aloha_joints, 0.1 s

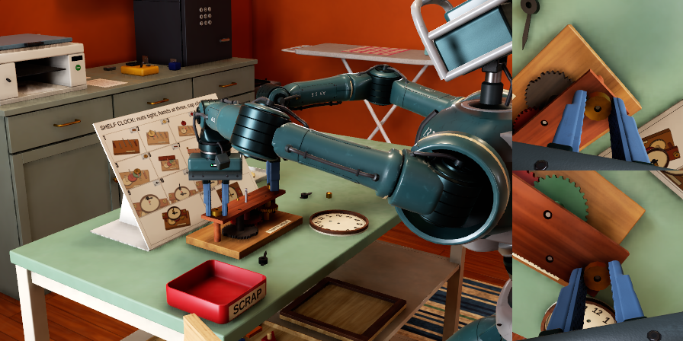R joints 101 25 -98 81 -79 89 -163, 519 -103 93, 0 0 -100, 64 -77 0, 24. L joints 108 19 -111 72 111 -82 165, 550 105 93, 0 0 -100, 89 46 0, 24. Torso joints 256. Base. Camera -147 1251 604, 44 -84 -30, -89 -46 0
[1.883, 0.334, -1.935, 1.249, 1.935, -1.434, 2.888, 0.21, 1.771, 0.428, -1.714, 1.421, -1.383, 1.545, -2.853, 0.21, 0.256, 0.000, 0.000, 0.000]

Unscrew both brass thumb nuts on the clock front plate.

[1.885, 0.337, -1.935, 1.252, 1.935, -1.435, 2.888, 0.31, 1.770, 0.428, -1.710, 1.420, -1.377, 1.544, -2.854, 0.30, 0.256, 0.000, 0.000, 0.000]
